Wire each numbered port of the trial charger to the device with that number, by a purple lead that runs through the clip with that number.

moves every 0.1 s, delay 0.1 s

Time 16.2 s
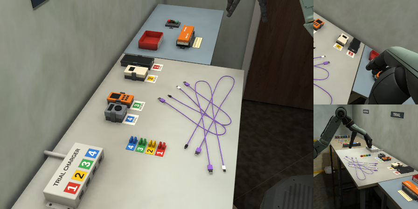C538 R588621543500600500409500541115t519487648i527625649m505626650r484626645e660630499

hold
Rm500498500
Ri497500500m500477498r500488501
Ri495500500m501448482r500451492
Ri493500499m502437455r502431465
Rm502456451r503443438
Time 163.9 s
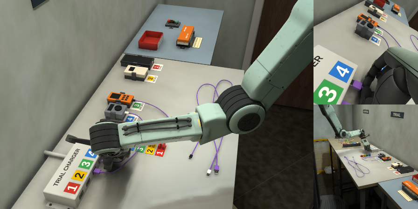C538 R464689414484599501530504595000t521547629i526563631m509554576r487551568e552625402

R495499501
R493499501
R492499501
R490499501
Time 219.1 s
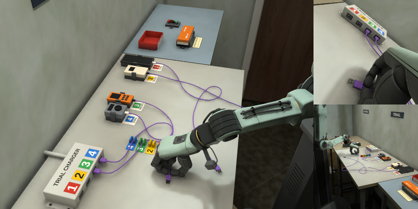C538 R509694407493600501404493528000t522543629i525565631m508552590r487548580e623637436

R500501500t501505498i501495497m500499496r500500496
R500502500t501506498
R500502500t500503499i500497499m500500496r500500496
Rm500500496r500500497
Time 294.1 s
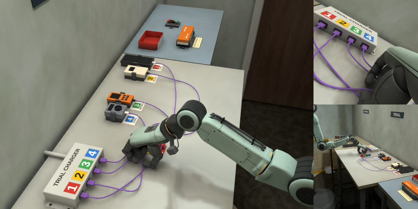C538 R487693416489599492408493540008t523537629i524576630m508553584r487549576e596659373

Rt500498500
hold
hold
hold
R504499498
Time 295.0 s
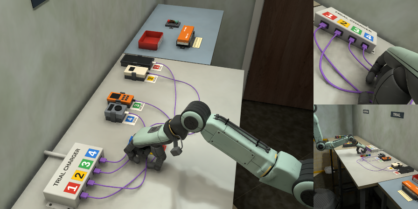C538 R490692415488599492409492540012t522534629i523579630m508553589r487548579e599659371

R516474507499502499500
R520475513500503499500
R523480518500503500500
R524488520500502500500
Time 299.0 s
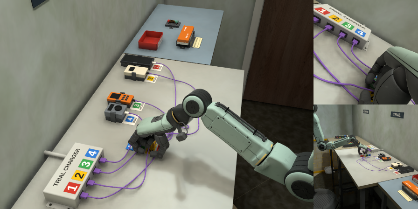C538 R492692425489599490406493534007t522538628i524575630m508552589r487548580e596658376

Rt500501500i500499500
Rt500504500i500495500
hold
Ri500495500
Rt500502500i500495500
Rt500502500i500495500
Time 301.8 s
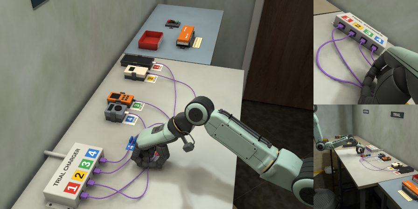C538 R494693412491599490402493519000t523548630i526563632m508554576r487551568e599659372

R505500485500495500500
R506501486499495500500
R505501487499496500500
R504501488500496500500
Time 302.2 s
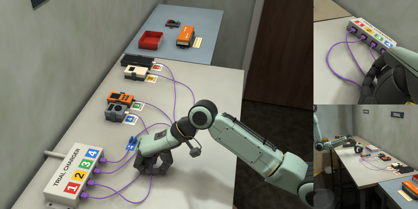C538 R496693405492599489401493512000t523548630i526563632m508554576r487552567e602660370

R504501488500496500500
R505501489500496500500
R503501494
hold
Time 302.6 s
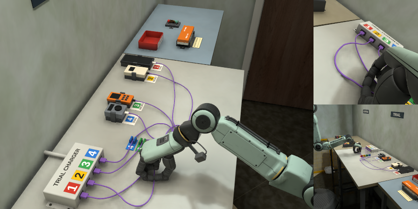C538 R498693400492599489400493506000t523548630i526563632m508554576r487552567e605660368

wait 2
Rt501507495i501493495m500500501r500499501
Rt500499497i499502497m500499506r500498505
Rt500490499i498511499m500498509r500499506
Rt500487500i498514500m500500507r500497509
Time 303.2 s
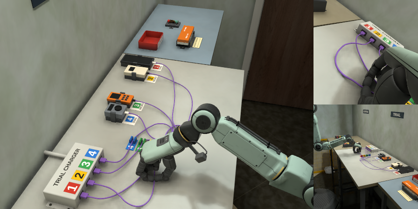C538 R498693400492599489400493506000t523547629i526564631m508553578r487551569e605660368

Rm500500503r500498508
Ri499505500m500500503
Rm500500505
hold
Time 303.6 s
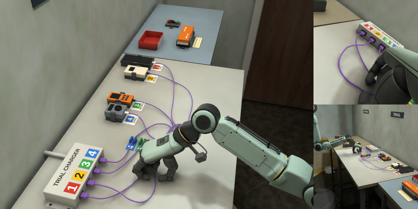C538 R498693400492599489400493506011t523535628i524578631m508552585r487548579e605660368

hold
hold
R505498499499500499500
R509494499499501499500
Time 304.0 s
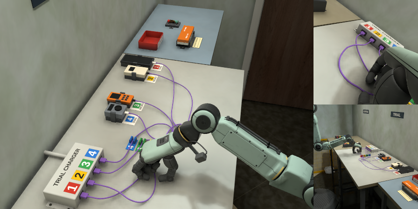C538 R498693400492599489400493506012t523534629i523578631m508553590r487548580e605660368

R511487502500503500500
R512481507500505500500
R514475517500507500500
R516474526500509500500
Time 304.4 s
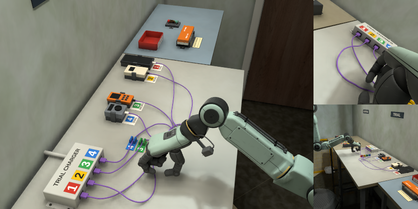C538 R503686402492599488401493512012t523534629i523578631m508553590r487548580e607660367

R517482530500509499500
R516492530500508499500
R515498530500507500500
R515500529500507500500
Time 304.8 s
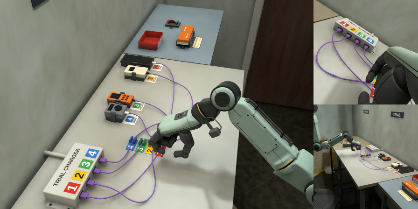C538 R510680415490599489403493525012t523534629i523578631m508553590r487548580e607660369

R515500529500508499500
R514500528500508499500
R514500528501507499500
R515501529501507500500
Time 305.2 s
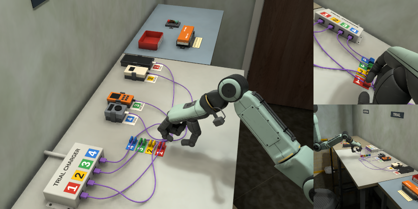C538 R517680428489599490407494536012t523534629i523578631m508553590r487548580e607660370

R515500529500507500500
R514500529500508499500
R514500529501508499500
R515500528501507500500
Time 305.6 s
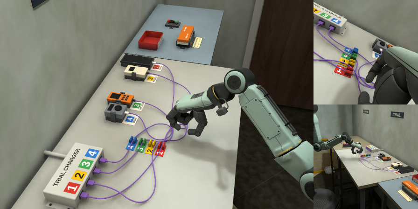C538 R523680441489599491411494546012t523534629i523578631m508553590r487548580e606660373

R515500528501507500500
R514500528501507500500
R512500524500507500500
R510500519500505499500
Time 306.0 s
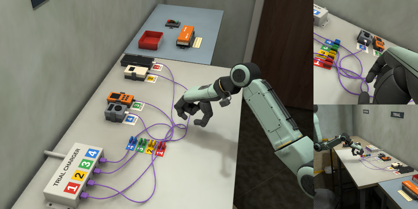C538 R530680454487599493417493555012t523534629i523578631m508553590r487548580e606659376

R506500510501503499500
R501500503
hold
hold
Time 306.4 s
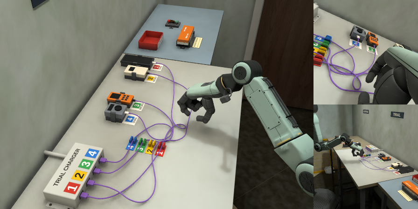C538 R532680457488599494419493558012t523534629i523578631m508553590r487548580e605659378

R495506494500502500500t499502500i500498500
R490512488500504500500t500501500i500499500
R487515485500506500500t500503499i500497499m500500498r500500499
R486516485500506501500t500502500i500498500m500500501r499500500
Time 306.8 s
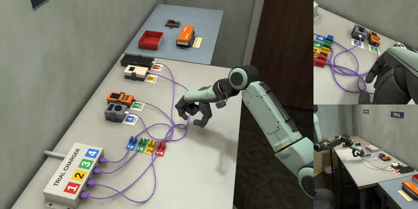C538 R529683454488599494421494562010t522535629i523577631m508553590r487548580e606660376

R488516487500505501500i500498499m500499500r500500499
R492516490500504500500t501504499i501496499m500500497r500500497
R495513495t500501500i500499500m500501500r500500501
R498511498t500501500i500498500m500501500r500500501
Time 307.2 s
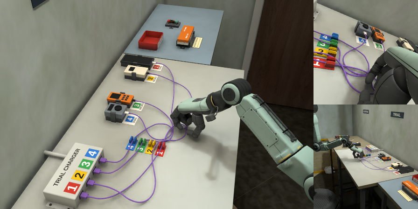C538 R524690449487599495426494567005t523539628i524574630m508552587r486548578e608660371

R500509499t500498501i500502501m500500502r500500502
R500507500
Rt500499500
hold
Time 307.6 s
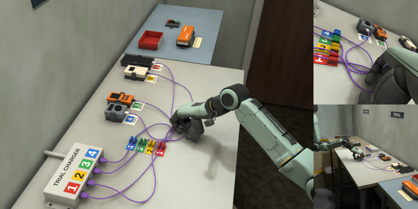C538 R524694449487599495426494567007t523538629i524575630m508552589r486548580e609660370

hold
R500501500
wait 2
Rt500502500i500498500
Rt500505500i500495500
hold
Ri500495500
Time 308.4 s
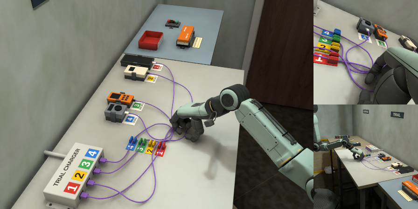C538 R524694449487599495426494567004t523540628i524573631m508552589r486548580e609660369

Rt500502500i501495500
Ri501495500
Rt500503500i501495500
Rt499503501i500496500
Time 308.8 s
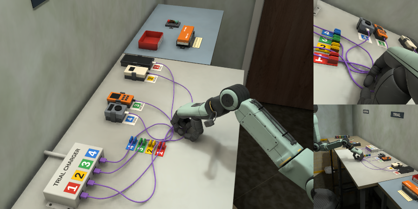C538 R524694449487599495426494567000t523543628i525567631m508552589r486548580e609660369

R500501500t500504501i500497500
Rt500504500
Rt500504500i501495499
Rt500504500
Rt500500499i500498499
R500500500t500504497i500495496m500500499r500500499
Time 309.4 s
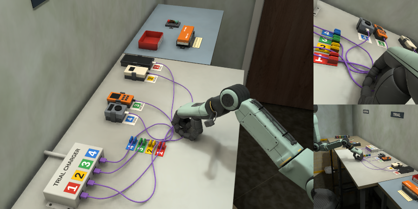C538 R524694449487599495426493567000t523547630i525563632m508552589r486548580e609660369

R500498501t500508496i501492495m500500496r500500496
R501494502501500500500t501510495i502491494
R502491503501499500500t501507497i502493496m500500496r500500496
R502491504500498500500t500505498i501495497m500500496r500500497
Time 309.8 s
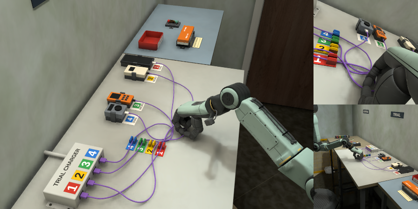C538 R524693450487599496426493567000t522547629i525563632m508552586r486548576e609660370

R500494503500498500500m500500496r500500497
R500498501m500500496r500501497
R500500500m500500496r500501497
Rm500501497r500501497
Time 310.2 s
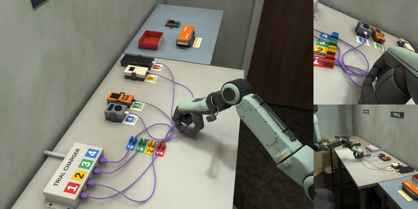C538 R525690451487599496424493565000t522547629i525563632m508553580r486549572e608660371

R499500501r500501498
R496498507500498500500r500501499
R492496514500496500500
R489495518500495500500
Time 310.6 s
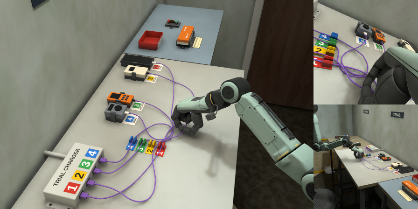C538 R523690453487599495423493564000t522547629i525563632m508554578r486550570e607660372

R487496518500495500500
R484497516500494501500
R481498514500493501500
R481498512500493500500i501494496m500500499r500501499
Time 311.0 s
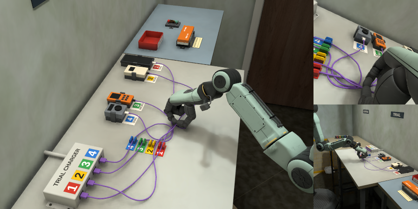C538 R517688460487599494418493556000t522547629i525563632m508554578r486550569e601658382

R482499510500493500500t501506497
R483500508500494500500m500500498r500501498
R485501506500495500500t500505497m500500499r500500499
R487501504500495500500i501495497
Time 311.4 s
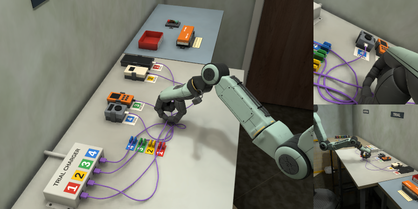C538 R509688464488599492412493548000t522547629i525563632m508554576r486552568e594655390

R488501503500495501500m500500501r500500501
R488501504501495501500
R489502503501496500500
R493500502500498500500
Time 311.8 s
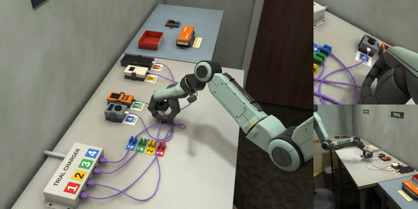C538 R504689466489599492409493541000t522547629i525563632m508554577r486552569e591653395

hold
hold
hold
Rt501503498i501497497m500500502r500499501
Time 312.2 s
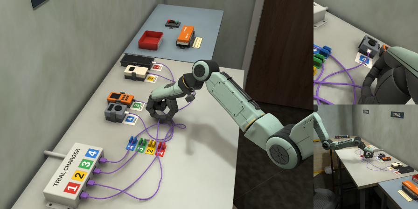C538 R503689466489599492409493540000t522547629i525563632m508554577r486552569e589652396

Rt500495499i499506498r500498505
Rt500487501i498515499m500499508r500497508
Rt500485501i498517500m500499505r500497508
Rr500499506
